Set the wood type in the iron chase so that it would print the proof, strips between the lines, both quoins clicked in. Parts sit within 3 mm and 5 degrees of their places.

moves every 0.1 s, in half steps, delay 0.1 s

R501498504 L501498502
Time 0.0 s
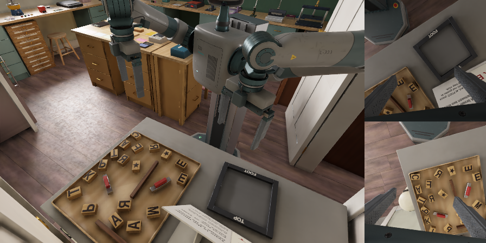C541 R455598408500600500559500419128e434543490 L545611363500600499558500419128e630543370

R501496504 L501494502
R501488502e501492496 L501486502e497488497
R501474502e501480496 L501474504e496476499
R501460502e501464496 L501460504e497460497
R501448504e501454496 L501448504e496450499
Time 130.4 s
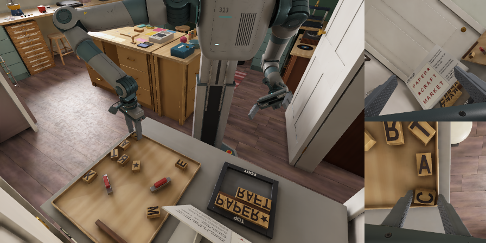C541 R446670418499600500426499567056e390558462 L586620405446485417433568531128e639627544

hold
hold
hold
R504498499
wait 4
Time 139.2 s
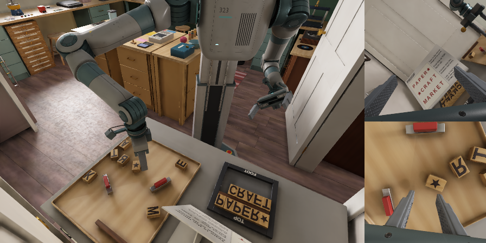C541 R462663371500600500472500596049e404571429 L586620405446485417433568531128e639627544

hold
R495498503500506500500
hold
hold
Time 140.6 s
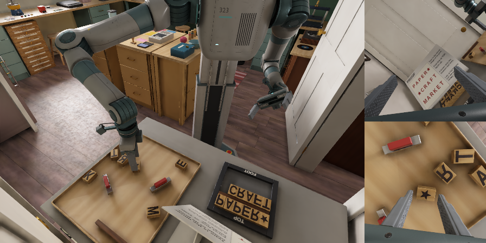C541 R455665373500600500490500599056e401570433 L586620405446485417433568531128e639627544

R501532502
R501526502
hold
hold
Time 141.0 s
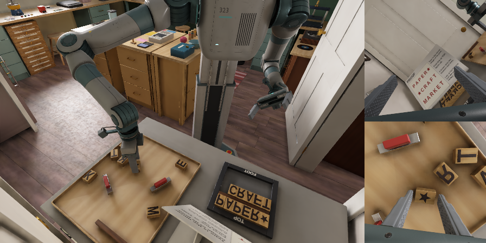C541 R455669374500600500490500599056e402572433 L586620404446485417433568531128e639627544

R501500502
hold
hold
R501498502500500500481
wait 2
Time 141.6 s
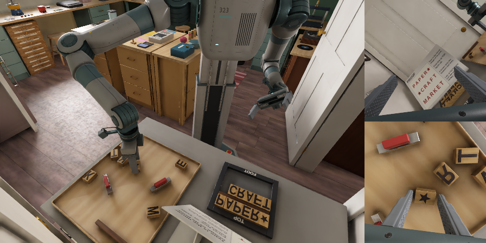C541 R455670374500600500490500599056e402572433 L586620405446485417433568531128e639627544

hold
R502488501
R502470501
R513452499500492500490e498478493
R528438495500478500500
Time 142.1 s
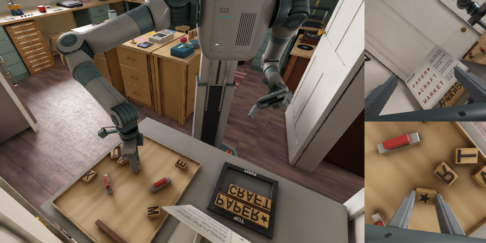C541 R455668374500600500490500599044e402572433 L586620405446485417433568531128e639627544

R557436488500456500500
R588442480502428501500
R617456473502406501500
R632472469502390501500e566510402
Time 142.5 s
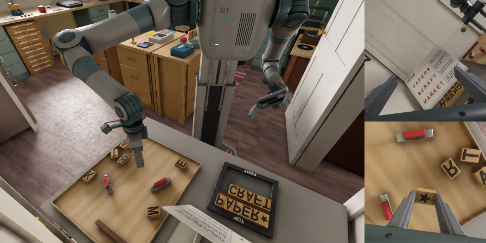C541 R462659372500600500469500595044e403569428 L586620405446485417433568531128e639627544

R641484467500384500500e578510395
R645492468500380500500
R646494466500380500500
R646496466501380498500
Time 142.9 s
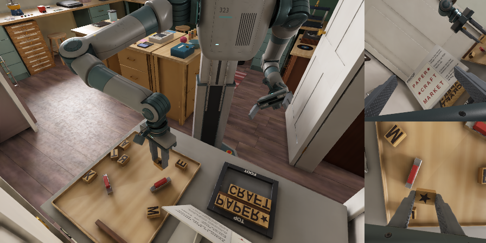C541 R484656367499600501419499558044e415571412 L586620404446485417433568531128e639627544

R646500466499380498500
R646504466499380498500e615502409
R646510466498380499500
R646516466500378500500
